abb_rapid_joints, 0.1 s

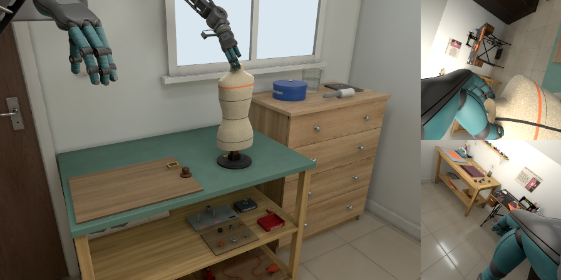R joints 14 26 -12 136 14 -109 40, 455 -232 553, 2 7 -100, 97 -25 0, 96, tips 15 -12 123, 21 106 124, 4 106 125, -13 107 122. L joints 28 108 -69 99 -9 30 43, 391 587 443, 40 22 -89, -47 89 0, 49, tips 15 -14 124, 24 -78 125, 6 -76 125, -10 -42 56. Torso joints 687. Base. Camera 896 -635 649, -42 82 -38, 89 45 -1
T_ROB_R: MoveAbsJ [14.2,26.0,-11.9,136.4,13.8,-109.0,40.2], vmax, fine, tool0;
T_ROB_R: g_MoveTo 96.0;
T_ROB_R: Set_thumb [14.9,-12.0,123.1];
T_ROB_R: Set_index [21.1,105.6,124.2];
T_ROB_R: Set_middle [4.0,106.3,125.3];
T_ROB_R: Set_ring [-12.5,106.7,121.6];
T_ROB_L: MoveAbsJ [27.9,107.9,-69.3,99.0,-9.4,30.0,42.9], vmax, fine, tool0;
T_ROB_L: g_MoveTo 48.6;
T_ROB_L: Set_thumb [15.0,-13.7,124.4];
T_ROB_L: Set_index [23.8,-78.0,125.4];
T_ROB_L: Set_middle [5.9,-76.5,125.2];
T_ROB_L: Set_ring [-10.3,-42.4,55.9];
Set_torso [687.2];
Set_base [0.0,0.0,0.0];

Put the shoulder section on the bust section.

T_ROB_L: MoveAbsJ [27.8,108.1,-69.2,99.1,-9.4,30.0,43.0], vmax, fine, tool0;
T_ROB_L: g_MoveTo 58.5;
T_ROB_L: Set_thumb [15.0,-6.3,124.4];
T_ROB_L: Set_index [23.8,-87.0,125.4];
T_ROB_L: Set_middle [5.9,-85.5,125.2];
T_ROB_L: Set_ring [-10.4,-41.6,58.4];
